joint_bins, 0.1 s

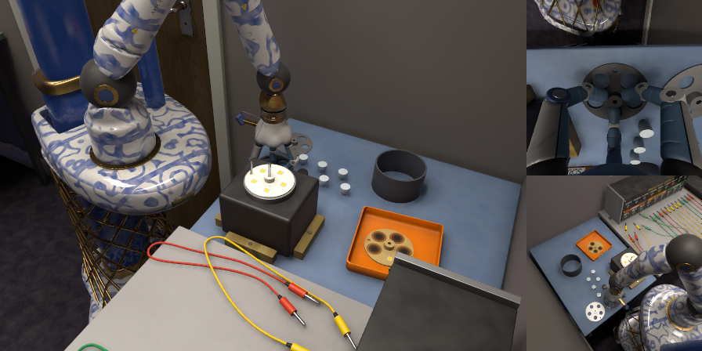R joints -57 30 0 130 -1 20 -21, 246 287 764, 0 -1 -100, 18 98 -1, 22, tips 0 -18 133, 17 10 133, -17 9 133. Torso joints 474. Base. Camera 921 -311 1516, -58 49 -65, 65 76 -1

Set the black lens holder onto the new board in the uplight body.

128 128 128 128 128 128 128 5 128 129 128 127 127 128 129 127 128 128 128 128 128
